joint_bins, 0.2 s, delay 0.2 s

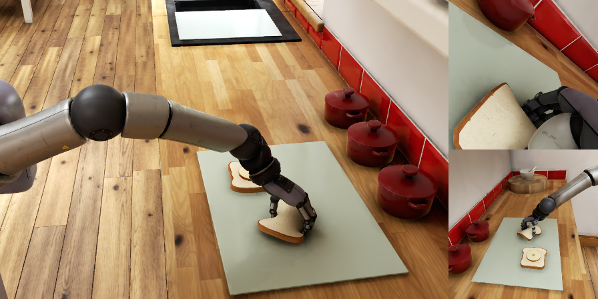R joints 124 16 26 73 101 43 -97, 659 -175 20, 4 4 -100, 85 -53 1, 55, tips 13 6 105, 17 73 106, 3 75 105, -10 73 102. Torso joints 724. Camera 405 -983 711, 12 84 -53, 99 -13 1

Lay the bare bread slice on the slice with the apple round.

128 128 128 128 128 128 128 151 128 127 128 128 128 128 128 128 128 128 127 128 128
